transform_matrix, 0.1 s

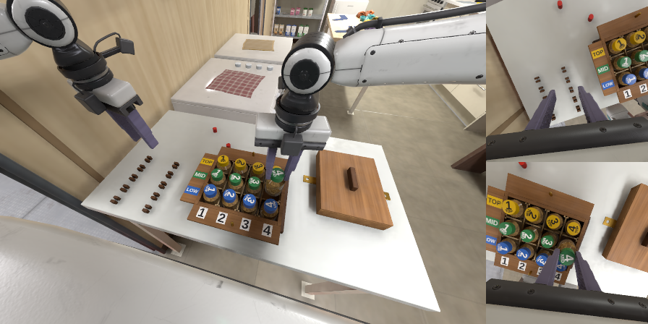R 402 -3 151, 1 0 -100, 17 -99 0, 34. L 395 363 188, 10 -2 -99, -21 -98 0, 51. Base. Head 15 51. Camera 143 20 501, 61 16 -78, 26 -97 0
right matrix: 0.985 0.170 0.008 0.402 0.170 -0.985 0.003 -0.003 0.009 -0.001 -1.000 0.151; gripper: 0.034
left matrix: 0.973 -0.207 0.105 0.395 -0.206 -0.978 -0.022 0.363 0.107 0.000 -0.994 0.188; gripper: 0.051
base: 0.000 0.000 0.000
head: 0.260 0.892

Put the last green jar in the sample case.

right matrix: 0.984 0.178 0.019 0.401 0.178 -0.984 0.006 -0.003 0.020 -0.002 -1.000 0.137; gripper: 0.030
left matrix: 0.973 -0.207 0.105 0.395 -0.206 -0.978 -0.022 0.363 0.107 0.000 -0.994 0.189
head: 0.259 0.891
